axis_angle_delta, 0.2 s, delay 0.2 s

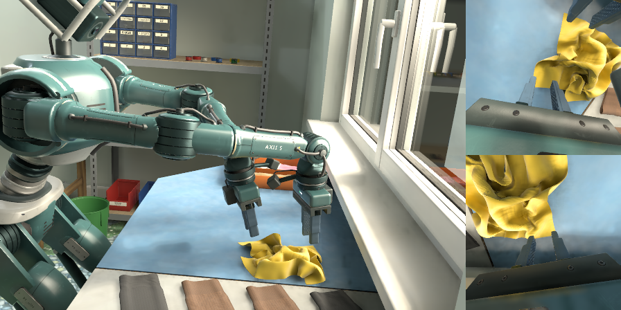R 651 -132 787, 9 4 -100, -29 96 1, 33. L 515 -130 791, 25 7 -97, 30 -95 0, 30. Base. Camera 512 -1102 1242, -5 96 -28, 100 7 6

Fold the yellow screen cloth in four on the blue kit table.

right position: 0.1 0.1 -1.2; rotation: -0.73 -0.61 -0.29 0.1
left position: 0.3 -0.1 -1.3; rotation: -0.54 -0.83 -0.12 0.1
base: 0.0 0.0 0.0
